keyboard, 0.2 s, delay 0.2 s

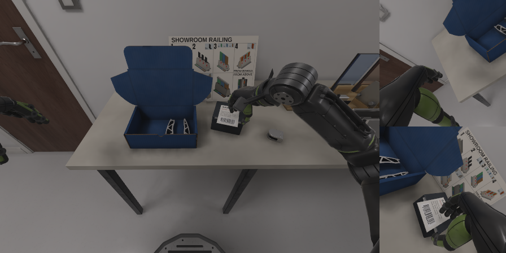R 169 329 386, 9 98 15, -38 -11 92, 45, tips 15 16 124, 21 77 125, 4 77 125, -12 77 122, -28 79 109. L -388 259 224, 0 100 0, 0 0 -100, 96, tips 15 12 123, 21 -106 124, 4 -106 125, -13 -107 122, -28 -104 102. Base. Head 0 45. Camera 446, 0 71 71, 100 0 0

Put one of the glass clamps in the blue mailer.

R> d32 f1 s1 k1 e8 j1
